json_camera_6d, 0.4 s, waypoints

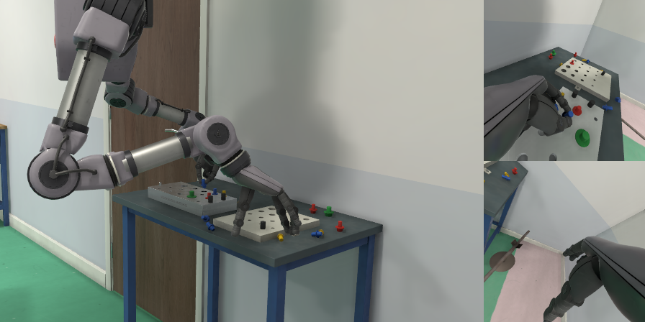R 44 141 1121, 2 100 0, 96 -1 29, 96, tips 15 -12 123, 26 105 124, 5 106 125, -16 106 122, -40 102 103. L -132 69 1894, -18 79 -58, -98 -20 3, 0, tips 14 -37 124, 21 -57 125, 5 -45 63, -12 -43 56, -28 -40 51. Base. Camera 500, 3 -98 -18
{"right": {"position": [0.044, 0.141, 1.121], "rotation": [-0.286, 0.006, 0.958, 0.958, -0.015, 0.286], "gripper": 0.096, "thumb": [0.015, -0.012, 0.123], "index": [0.026, 0.105, 0.124], "middle": [0.005, 0.106, 0.125], "ring": [-0.016, 0.106, 0.122], "little": [-0.040, 0.102, 0.103]}, "left": {"position": [-0.132, 0.069, 1.894], "rotation": [0.093, -0.572, -0.815, -0.979, -0.203, 0.031], "gripper": 0.000, "thumb": [0.014, -0.037, 0.124], "index": [0.021, -0.057, 0.125], "middle": [0.005, -0.045, 0.063], "ring": [-0.012, -0.043, 0.056], "little": [-0.028, -0.040, 0.051]}, "base": [0.000, 0.000, 0.000]}

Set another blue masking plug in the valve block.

{"right": {"position": [0.044, 0.142, 1.121], "rotation": [-0.286, 0.005, 0.958, 0.958, -0.015, 0.286], "gripper": 0.096, "thumb": [0.015, -0.012, 0.123], "index": [0.026, 0.105, 0.124], "middle": [0.005, 0.106, 0.125], "ring": [-0.016, 0.106, 0.122], "little": [-0.040, 0.102, 0.103]}, "left": {"position": [-0.136, 0.082, 1.897], "rotation": [0.096, -0.600, -0.795, -0.974, -0.221, 0.049], "gripper": 0.000, "thumb": [0.017, -0.044, 0.122], "index": [0.021, -0.051, 0.123], "middle": [0.005, -0.045, 0.063], "ring": [-0.012, -0.043, 0.056], "little": [-0.028, -0.041, 0.050]}, "base": [0.000, 0.000, 0.000]}
